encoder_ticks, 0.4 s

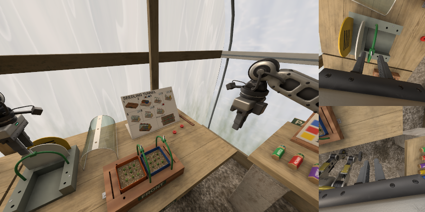R joints 75 71 -55 105 -89 111 12, 399 -370 290, 0 0 -100, 35 -94 0, 14. L joints 111 61 -120 73 -77 82 -60, 491 446 217, 1 0 -100, -94 -35 -1, 32. Torso joints 472. Base. Head -10 29. Camera 129 -15 558, 86 -15 -49, -17 -99 0
2900,2855,1423,3243,1031,3313,2190,14,3315,2737,678,2883,1176,2976,1362,32,472,0,0,2048,1939,2380

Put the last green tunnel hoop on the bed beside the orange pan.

2900,2855,1423,3243,1030,3313,2189,14,3266,2730,675,2877,1172,2931,1362,32,472,0,0,2048,1939,2380
